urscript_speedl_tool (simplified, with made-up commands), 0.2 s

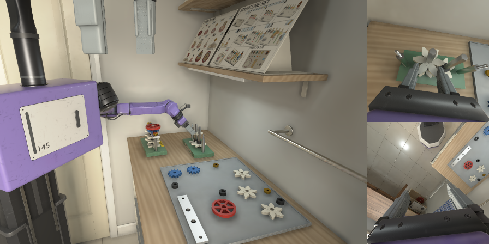R -79 -9 306, 0 100 0, 39 0 92, 94. L 55 459 1254, 63 76 16, 25 0 -97, 46. Base. Camera 572, 0 30 95, 100 -1 0

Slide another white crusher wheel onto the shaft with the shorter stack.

right: speedl(in_tool([0.000, 0.000, 0.000, 0.00, 0.00, 0.00]), a=5)
right: rq_move(0)
left: speedl(in_tool([-0.056, -0.001, 0.065, 0.00, 0.00, 0.00]), a=5)
left: rq_move(158)
set_base([0.000, 0.000, 0.00])
